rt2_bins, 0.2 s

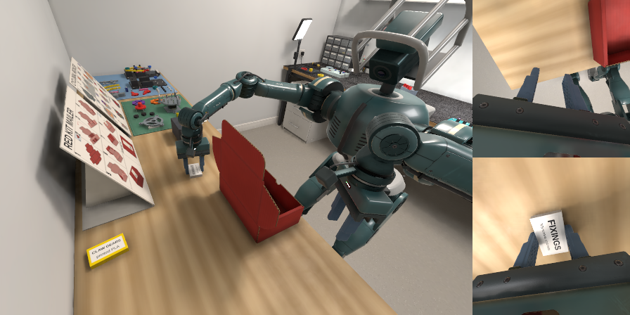R 593 -264 12, 0 0 -100, 98 -18 0, 44. L 457 220 170, 8 0 -100, -51 -86 -4, 40. Base. Camera 798 346 535, -43 -68 -59, -86 50 5

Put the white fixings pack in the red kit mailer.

0 128 128 146 128 128 128 176 128 128 128 128 128 128 163 128 128 128
